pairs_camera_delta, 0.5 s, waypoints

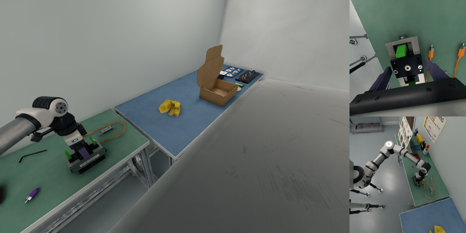R -393 143 557, 0 77 63, -73 -44 53, 88. Base. Camera 539, 0 -77 -64

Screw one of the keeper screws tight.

position x=-1 y=-19 z=-14 rotation rx=+0.0 ry=+0.6 rz=+0.4 | base forward=+0 left=+0 turn_left=+0.0
